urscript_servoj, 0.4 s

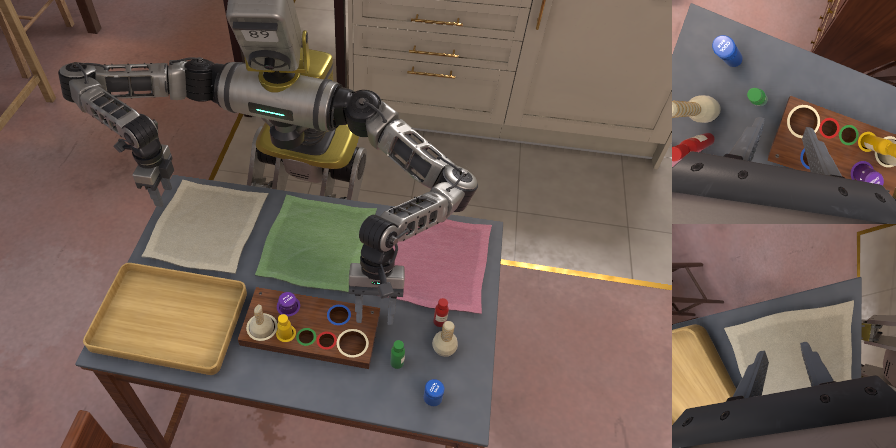R joints 108 62 -95 129 -77 93 -29, 330 -219 116, 0 0 -100, -99 -11 0, 46. L joints 71 63 -53 95 70 -95 38, 512 391 122, 33 8 -94, 24 -97 0, 54. Torso joints 304. Base. Camera 1197 575 1300, -59 -23 -77, -32 95 -3
servoj([1.8849, 1.0849, -1.6614, 2.2529, -1.3392, 1.6216, -0.5143]) # right
rq_move(149) # right
servoj([1.2378, 1.1040, -0.9237, 1.6512, 1.2201, -1.6609, 0.6700]) # left
rq_move(129) # left
set_torso([0.304])
set_base([0.000, 0.000, 0.0000])

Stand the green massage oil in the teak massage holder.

servoj([1.8864, 1.0845, -1.6603, 2.2518, -1.3377, 1.6233, -0.5148]) # right
servoj([1.2142, 1.1270, -0.9163, 1.4937, 1.2018, -1.5905, 0.5394]) # left
